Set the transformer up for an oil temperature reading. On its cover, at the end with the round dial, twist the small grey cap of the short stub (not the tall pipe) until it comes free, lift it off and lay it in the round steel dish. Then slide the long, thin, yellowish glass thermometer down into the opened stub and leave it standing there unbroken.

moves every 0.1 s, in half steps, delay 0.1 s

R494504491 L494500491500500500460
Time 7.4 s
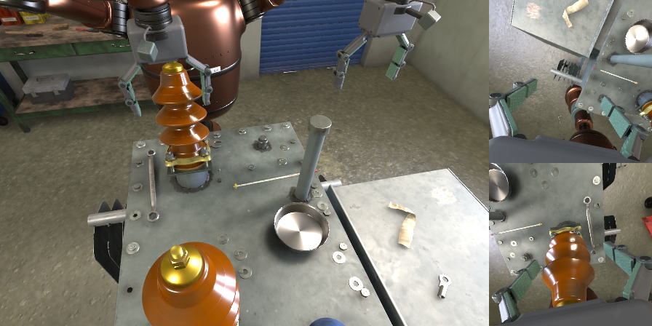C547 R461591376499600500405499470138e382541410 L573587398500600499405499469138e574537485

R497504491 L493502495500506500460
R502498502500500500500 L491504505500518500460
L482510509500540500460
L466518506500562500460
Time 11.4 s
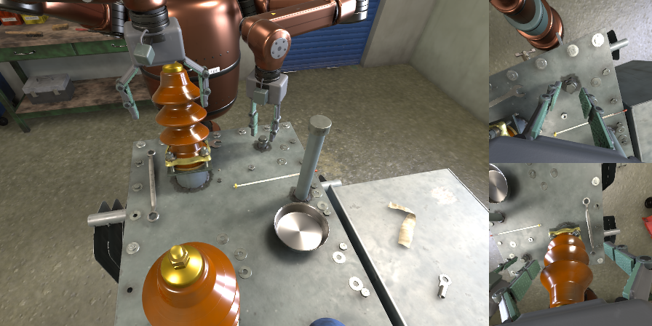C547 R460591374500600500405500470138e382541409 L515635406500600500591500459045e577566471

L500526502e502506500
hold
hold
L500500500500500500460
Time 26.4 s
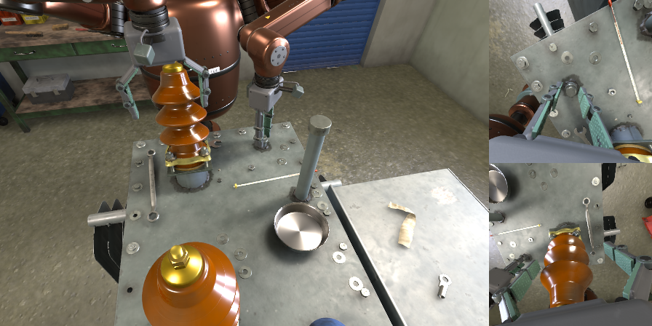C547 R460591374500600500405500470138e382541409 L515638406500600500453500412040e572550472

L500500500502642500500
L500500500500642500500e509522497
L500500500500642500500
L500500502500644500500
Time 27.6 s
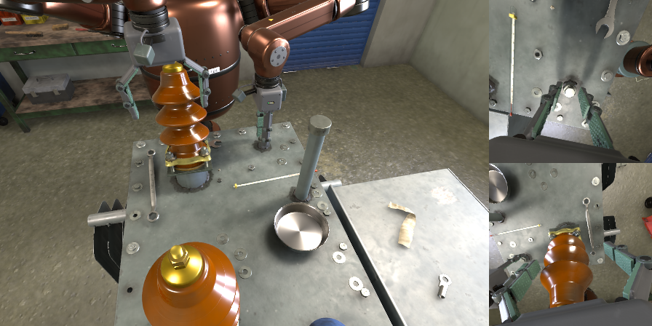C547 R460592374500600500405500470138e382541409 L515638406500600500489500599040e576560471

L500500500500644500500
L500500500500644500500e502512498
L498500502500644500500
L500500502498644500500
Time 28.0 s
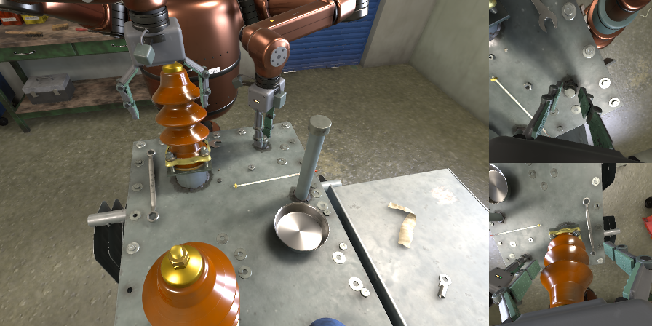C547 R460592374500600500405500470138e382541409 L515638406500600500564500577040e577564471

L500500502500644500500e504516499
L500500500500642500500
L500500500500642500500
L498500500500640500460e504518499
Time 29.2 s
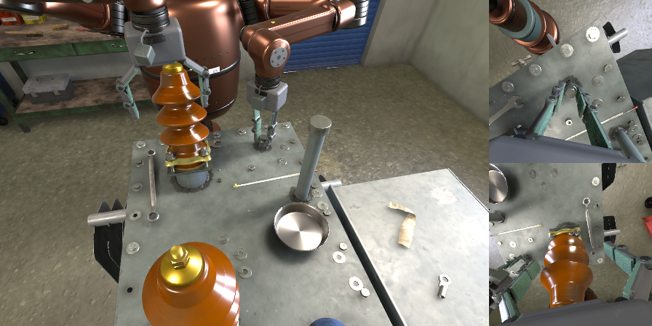C547 R460592374500600500405500470138e382541409 L515638406500600500587500451028e578569470

L498498502500364500500
L498498502500358500500e494476501
L498498502500356500500
L498498502500356500500
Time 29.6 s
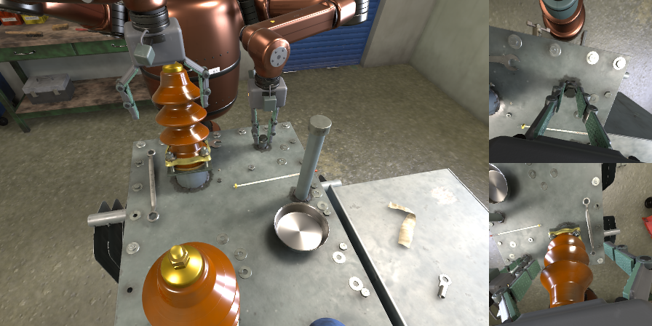C547 R460592374500600500405500470138e382541409 L515638406500600500597500523028e578567471

L500498502500356500500
L500498502500358500500e495478503
L500498502500358500500
L500498502500358500500
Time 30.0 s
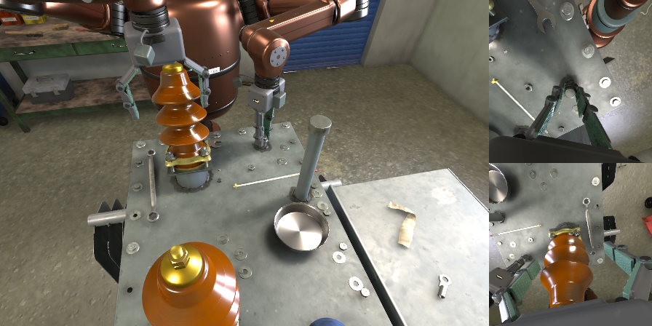C547 R460592374500600500405500470138e382541409 L515638406500600500550500587028e577564471

L500498502500356500500
L500498502500356500500e494480501
L500498502500356500500
L500498502500356500500
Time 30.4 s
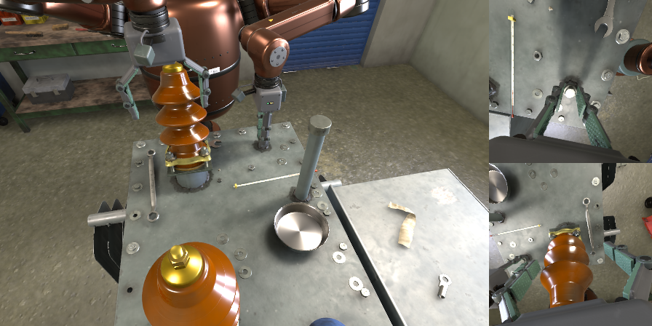C547 R460592374500600500405500470138e382541410 L515638406500600500472500596028e576561471

L499498504500356500500e493478503
L499498504500356500500
L499498504500356500500
L499498504500356500500e491476503
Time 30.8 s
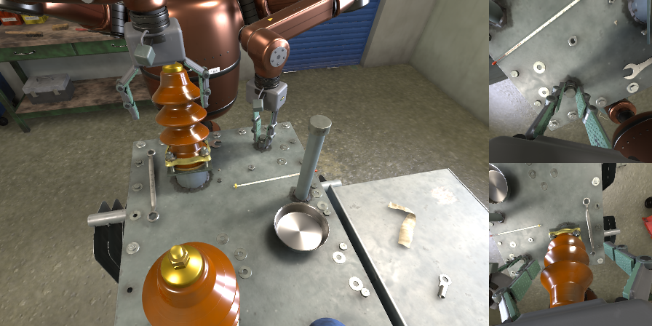C547 R460592374500600500405500470138e382541409 L515638406500600500416500554028e575557471

L499498504500358500500
L499498504500358500500
L499498504502358500500e489474502
L497496504502356500500
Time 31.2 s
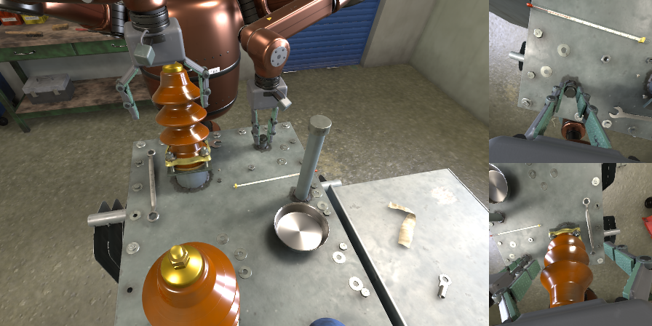C547 R460592374500600500405500470138e382541409 L515638406500600500403500476028e574554472

L497496504502356500500
L497496504500356500500e487470504
L497494504500356500500
L497494504500360500500
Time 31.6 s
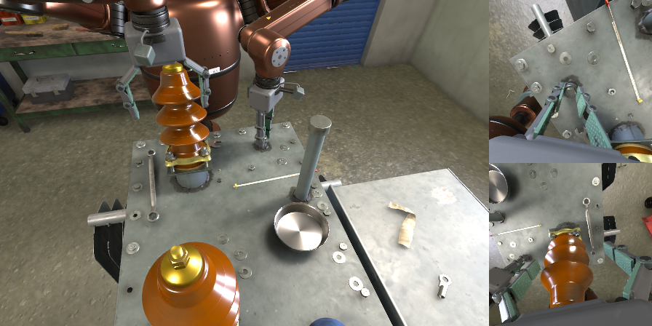C547 R460592374500600500405500470138e382541409 L516638406500600500451500413028e572550472

L497494504500376500500
L497492504500398500500
L497492504500434500500
L497492504500466500500
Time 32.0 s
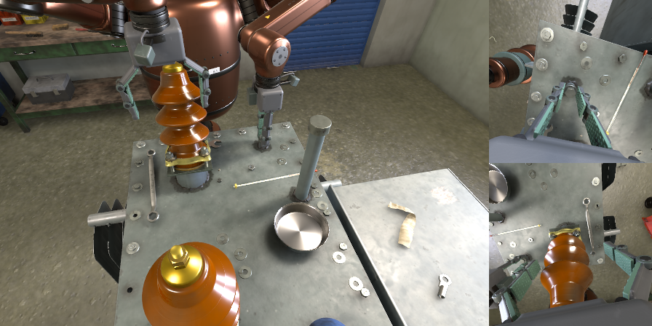C547 R460592374500600500405500470138e382541409 L516638406500600500527500404028e570546473

L498492502500488500500
hold
hold
hold
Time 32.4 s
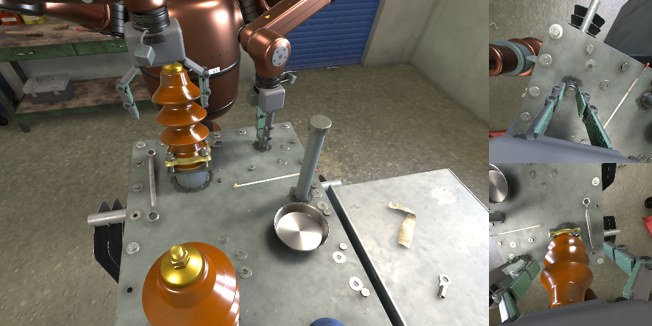C547 R460592374500600500405500470138e382541409 L516638406500600500536500407028e570546473

L500498502500500500500
hold
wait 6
L498498502500504500511
L498496502500512500500
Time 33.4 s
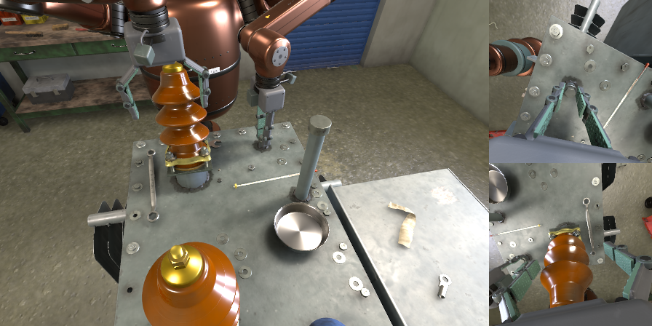C547 R460592374500600500405500470138e382541409 L516638406500600500537500407028e570546473

L498496502500534500500
L498498502500562500500
L500498502500594500500
L500500502500620500500e511520498
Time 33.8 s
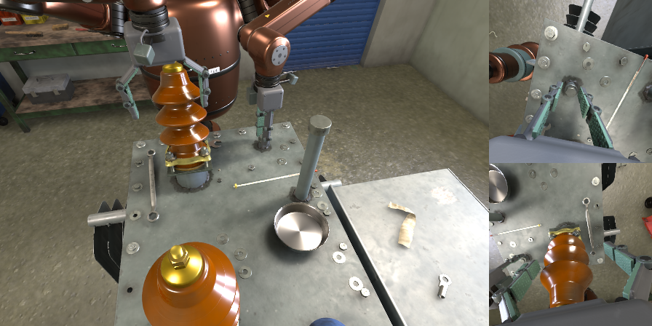C547 R460591374500600500405500470138e382541409 L515637406500600500522500402039e570547472

L500500500500634500500
L500500500500642500500
L498500500500642500500e509522497
L500500500500644500500
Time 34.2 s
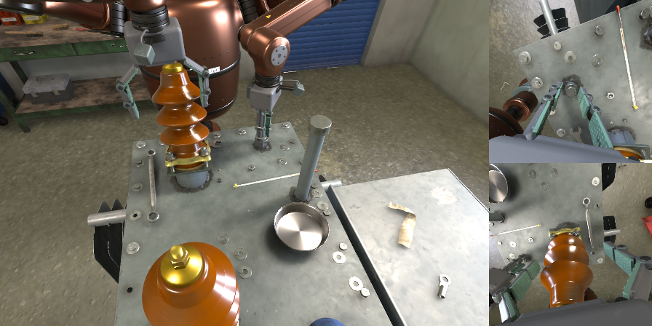C547 R460591374500600500405500470138e382541409 L515637406500600500462500407039e572550472

L500500500500644500500
L500500502500644500500
L500500502500642500500e507520497
L500500502500642500500
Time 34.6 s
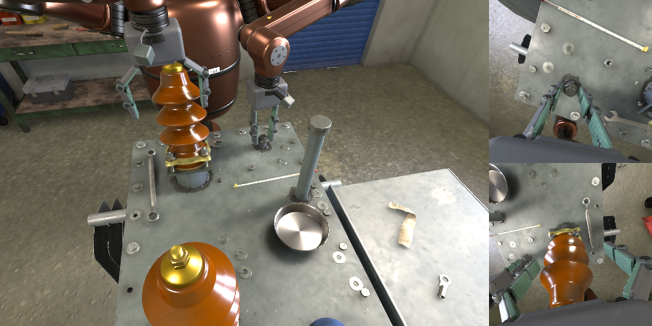C547 R460592374500600500405500470138e382541409 L515638406500600500407500464039e574555472

L500500500500642500500
L500498500500644500500e506516499
L500500500500644500500
L500498500500644500500
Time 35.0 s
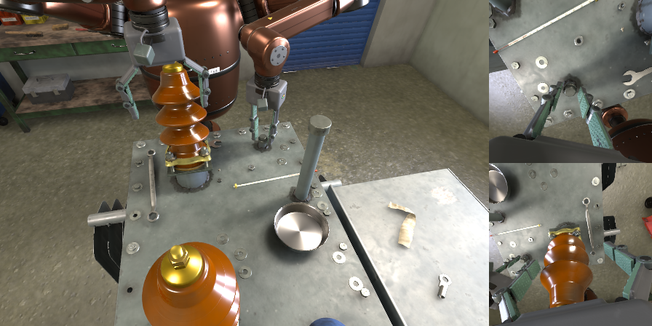C547 R460591374500600500405500470138e382541410 L515638406500600500409500542039e575558471

L500500502500644500500
L500500502500644500500e506520499
L500500500500644500500
L500500500498642500500
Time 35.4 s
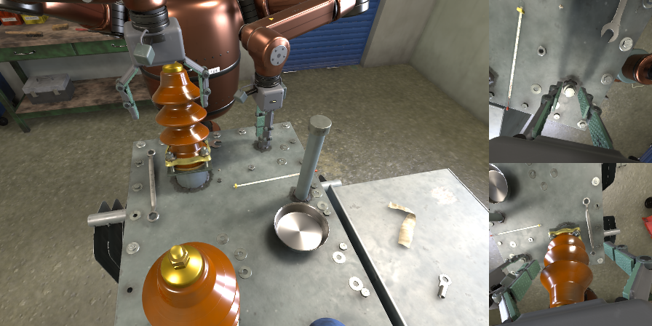C547 R460592374500600500405500470138e382541409 L515638406500600500479500598039e576561471

L498500500498642500500e504516499
L498500500500642500500
L500500502500644500500
L500500500500644500500e504516499
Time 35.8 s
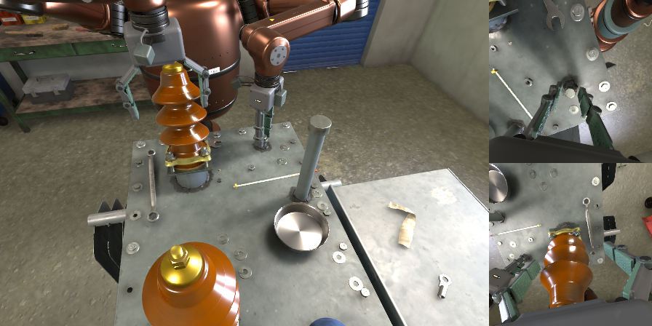C547 R460591374500600500405500470138e382541410 L515638406500600500556501583039e577564471

L500500500500644500500
L500500500500642500500
L500500502500642500500e502514498
L500500502500640500461
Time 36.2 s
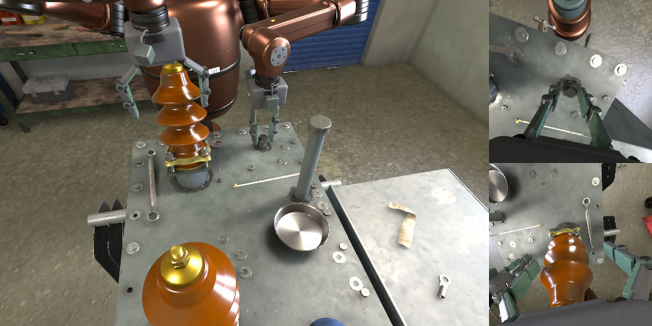C547 R460591374500600500405500470138e382541409 L515638406500600500599500516039e578567470

L500500502500626500500
L500498500498604500500
L500500500500564500500
L498500502500524500500
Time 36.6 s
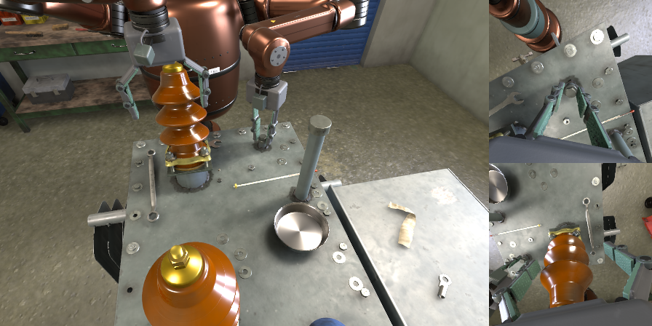C547 R460592374500600500405500470138e382541410 L516638406500600500584500446029e578570470

L498500502500478500500
L498500502500442500500e500490502
L498500502500406502500
L498500502500380500500
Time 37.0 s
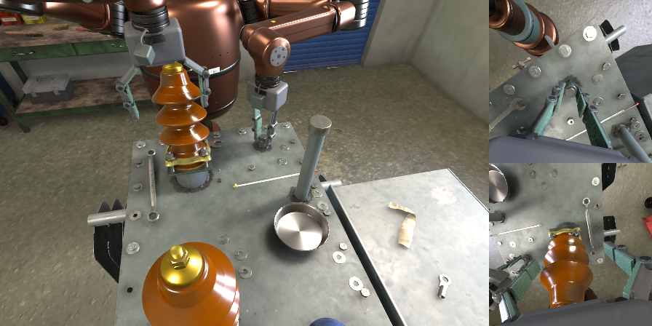C547 R460591374500600500405500470138e382541409 L516638406500600500584500445028e578570470

L498500502500364500500e497480504
L498500500500358500500
L498500500500356500500
L498500500500356500500
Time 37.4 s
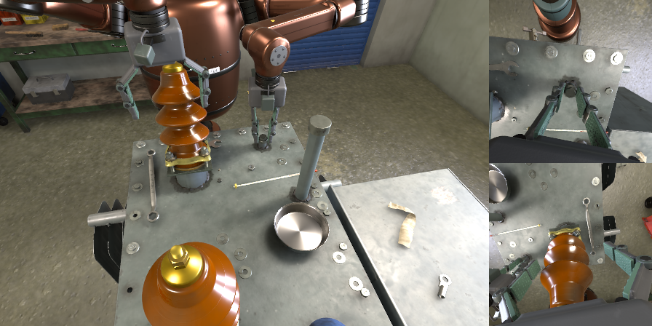C547 R460592374500600500405500470138e382541409 L515638406500600500600500503028e578567471

L500500500500356500500e496482501
L500500500500358500500
L500500502500358500500
L500500502500356500500e495478503
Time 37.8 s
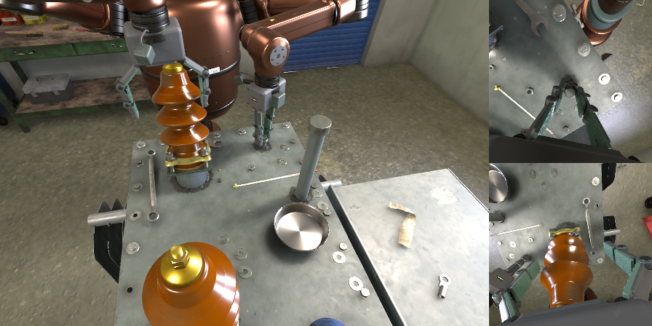C547 R460591374500600500405500470138e382541410 L515638406500600500559500581028e577564471

L500500502500356500500
L500500502500356500500
L500500502500356500500e494480501
L500500502500356500500
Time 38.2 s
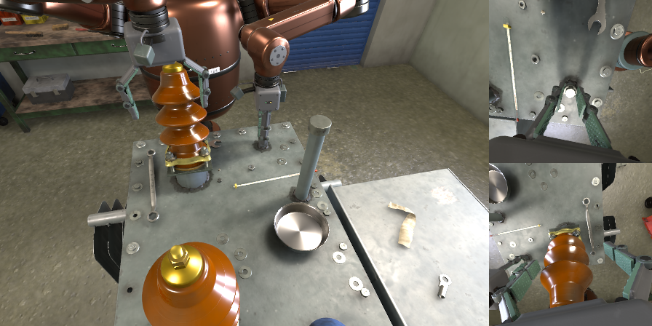C547 R460592374500600500405500470138e382541409 L515638406500600500481500598028e576561471

L499500504500356500500
L499500504500358500500e493478503
L499500504500358500500
L499500504500358500500
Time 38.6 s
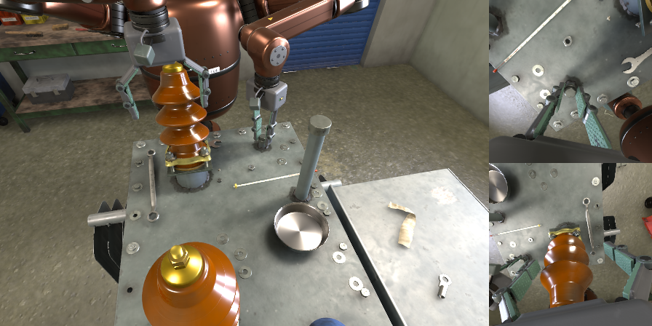C547 R460592374500600500405500470138e382541409 L515638406500600500422500562028e575558471

L499500504500356500500e491476503
L499500506500356500500
L499498506502356500500
L497498506502356500500e489476502
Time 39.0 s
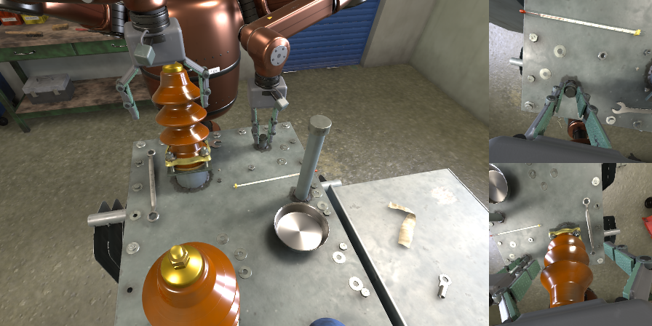C547 R460592374500600500405500470138e382541409 L515637406500600500403500476028e574554472

L497498506502356500500
L497496506500358500500
L497496504500358500500e487470504
L497496504500360500500
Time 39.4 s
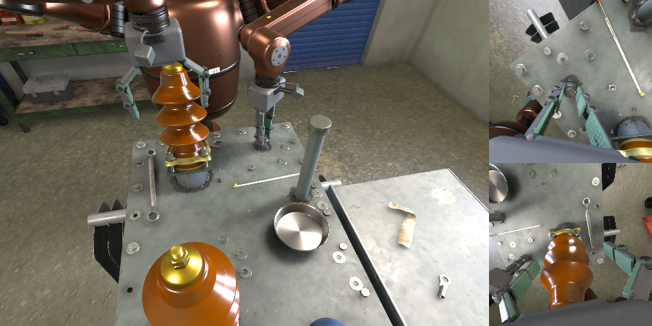C547 R460592374500600500405500470138e382541409 L516637406500600500451500413028e572551472

L497494504500374500500
L495494503500396500500
L495494503500434502500
hold
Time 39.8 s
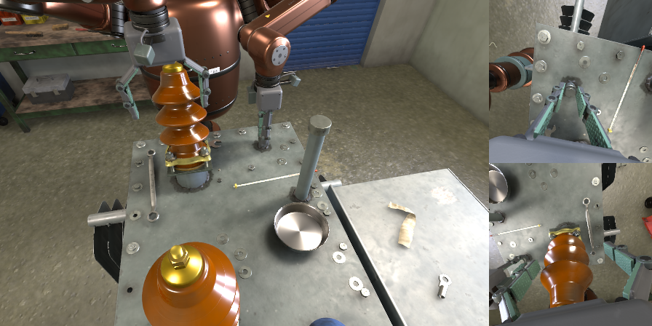C547 R460591374500600500405500470138e382541410 L516637406500600500515500401028e570547472

hold
L496494501500498500500
hold
hold
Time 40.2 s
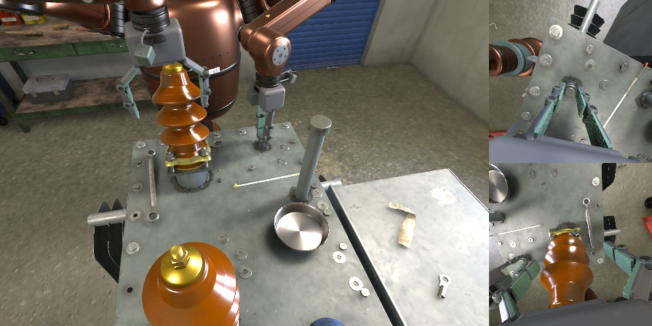C547 R460592374500600500405500470138e382541409 L516637406500600500536500407028e570546473

hold
L500498502500500500500
hold
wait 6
L498498502500504500511
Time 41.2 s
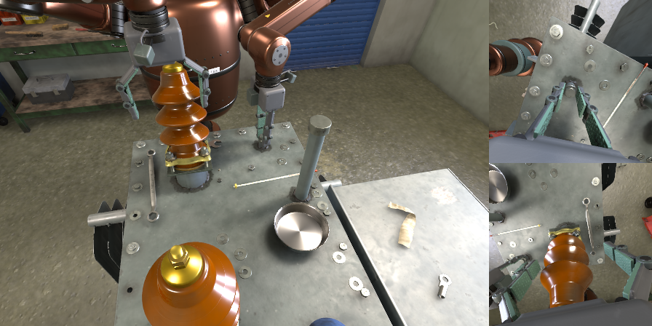C547 R460592374500600500405500470138e382541409 L516637406500600500537500407028e570546473

L496496501500512500500
L496496501500534500500
L498498502500562500500
L500500500500594500500
